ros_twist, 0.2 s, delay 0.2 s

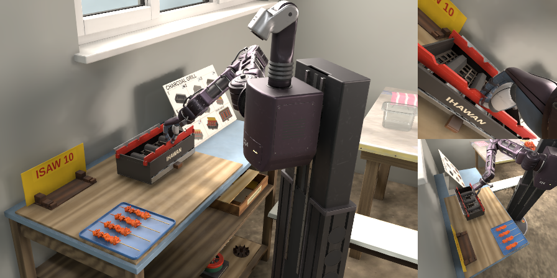R 219 -501 131, 5 -10 -99, 63 -77 11, 0, tips 13 32 104, 21 45 105, 5 45 105, -9 36 47, -18 35 43. Base. Camera 614 998 844, -31 -85 -41, -94 34 2

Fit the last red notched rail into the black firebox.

twist: {linear: {x: 0.005, y: -0.004, z: -0.021}, angular: {x: 0.08, y: 0.03, z: 0.01}}
gripper: {position: 0.000}
thumb: {thumb_x: -0.001, thumb_y: -0.007, thumb_z: 0.001}
index: {index_x: 0.000, index_y: 0.000, index_z: 0.000}
middle: {middle_x: 0.000, middle_y: 0.000, middle_z: 0.000}
ring: {ring_x: 0.000, ring_y: 0.000, ring_z: 0.000}
little: {little_x: 0.000, little_y: 0.000, little_z: 0.000}
cmd_vel: {linear: {x: 0.000, y: 0.000}, angular: {z: 0.00}}
